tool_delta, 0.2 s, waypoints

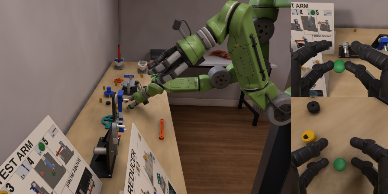R -72 543 1178, -58 64 50, 65 0 76, 32, tips 18 -24 147, 18 24 146, -18 27 146, -18 -27 146. L 36 181 600, -79 62 1, 1 0 100, 33, tips 18 25 147, 18 -24 147, -18 -16 145, -18 16 145. Base. Camera 1375, 1 39 92, 100 -3 0

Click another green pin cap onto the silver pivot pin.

R499500501500500500501t500500500i500500500m500500499r500500500 L500500500500500500501t500500500i500500500m500517493r500483493 B500500500
